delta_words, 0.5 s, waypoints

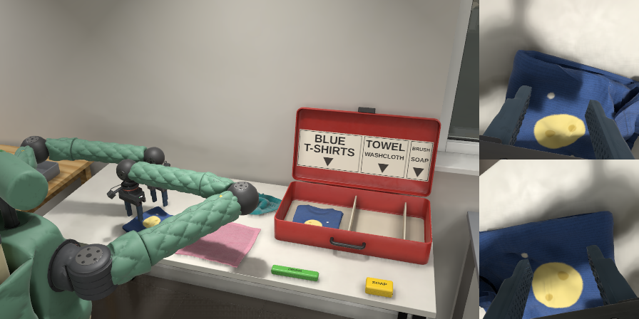R -456 1058 1641, 2 100 -1, -79 2 61, 56. L -371 1059 1751, 2 100 -1, 79 -2 -61, 56. Base. Camera 1146, -1 44 90, 100 3 0

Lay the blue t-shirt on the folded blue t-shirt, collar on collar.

R left 20 down 33 away 11 cw 4 tipleft 1 L left 13 down 33 away 5 tipaway 1 cw 4 tipleft 1 B500500500
